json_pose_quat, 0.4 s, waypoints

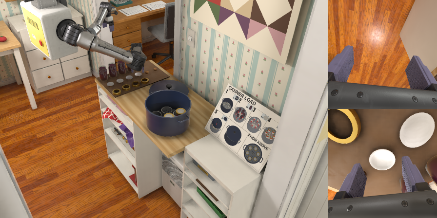R 494 -180 900, 0 0 -100, -75 66 0, 65. L 595 338 1024, 0 0 -100, 0 -100 0, 94. Base. Camera -654 -1792 2083, 52 60 -62, 76 -66 0
{"right": {"position": [0.494, -0.180, 0.900], "rotation": [0.000, -0.413, 0.911, 0.001], "gripper": 0.065}, "left": {"position": [0.595, 0.338, 1.024], "rotation": [0.000, -1.000, 0.000, 0.000], "gripper": 0.094}, "base": [0.000, 0.000, 0.000]}

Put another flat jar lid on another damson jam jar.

{"right": {"position": [0.494, -0.180, 0.876], "rotation": [0.001, -0.414, 0.910, 0.001]}}
